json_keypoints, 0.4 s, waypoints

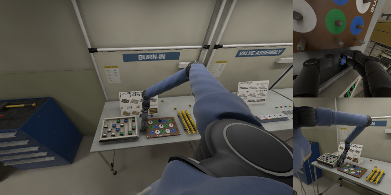R 584 -348 29, -35 41 -85, -79 35 50, 17, tips 0 -19 175, 15 17 176, -15 25 179. Base. Camera 125 -59 890, 62 -45 -64, -59 -81 0
{"arm": {"points": [625.7, -397.3, 130.8, 599.1, -355.0, 20.1, 569.3, -341.8, 38.6], "thumb": [0.0, -19.0, 175.0], "index": [15.2, 17.1, 175.9], "middle": [-15.2, 24.9, 178.6]}, "base": [0.0, 0.0, 0.000]}

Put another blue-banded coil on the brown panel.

{"arm": {"points": [629.9, -400.0, 145.2, 623.9, -374.9, 23.8, 571.2, -349.7, 48.1], "thumb": [0.0, -38.5, 177.3], "index": [15.2, 29.4, 177.8], "middle": [-15.2, 29.5, 178.0]}}
